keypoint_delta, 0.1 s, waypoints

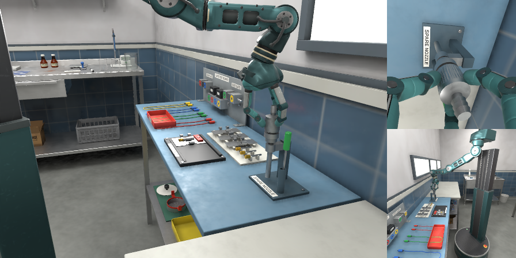R 203 218 711, 28 96 -2, 95 -28 -9, 32, tips 0 -24 152, 22 13 152, -21 12 151. Base. Camera 406, 0 32 95, 100 0 0

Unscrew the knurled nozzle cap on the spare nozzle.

R505498485511496512477504552t500523488i469482480m529484482 B500500500
